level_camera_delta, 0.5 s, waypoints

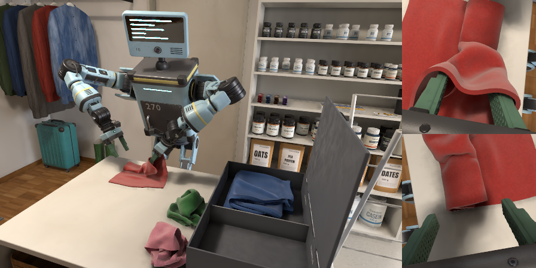R -389 567 1234, 48 86 -16, -32 0 -95, 80. L -213 574 1170, -53 83 18, 31 -2 95, 49. Base. Camera 1467, 1 35 94, 100 -4 0

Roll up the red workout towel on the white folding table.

R500500500 L518515494514484507478 B500500500
